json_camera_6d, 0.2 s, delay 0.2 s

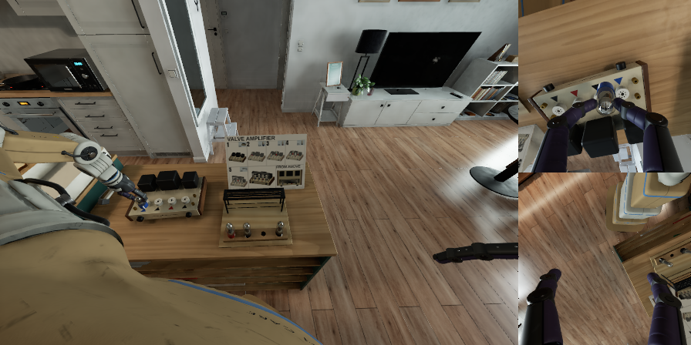R 373 167 264, 0 70 72, -88 -35 33, 126, tips 0 -74 146, 0 74 147. L -502 111 719, 2 59 81, -99 -12 11, 22, tips 0 20 145, 0 -18 146. Base. Head 29 46. Camera 1584, 0 -69 -72
{"right": {"position": [0.373, 0.167, 0.264], "rotation": [-0.480, 0.628, -0.612, -0.877, -0.345, 0.334], "gripper": 0.126, "thumb": [0.000, -0.074, 0.146], "index": [0.000, 0.074, 0.147]}, "left": {"position": [-0.502, 0.111, 0.719], "rotation": [-0.156, 0.799, -0.581, -0.988, -0.117, 0.106], "gripper": 0.022, "thumb": [0.000, 0.020, 0.145], "index": [0.000, -0.018, 0.146]}, "base": [0.000, 0.000, 0.000], "head": [0.499, 0.801]}

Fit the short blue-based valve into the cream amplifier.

{"right": {"position": [0.373, 0.167, 0.264], "rotation": [-0.480, 0.628, -0.612, -0.877, -0.345, 0.335], "gripper": 0.126, "thumb": [0.000, -0.074, 0.146], "index": [0.000, 0.074, 0.147]}, "left": {"position": [-0.523, 0.095, 0.736], "rotation": [-0.401, 0.740, -0.540, -0.914, -0.284, 0.290], "gripper": 0.007, "thumb": [0.000, 0.005, 0.140], "index": [0.000, 0.005, 0.136]}, "base": [0.000, 0.000, 0.000], "head": [0.499, 0.801]}
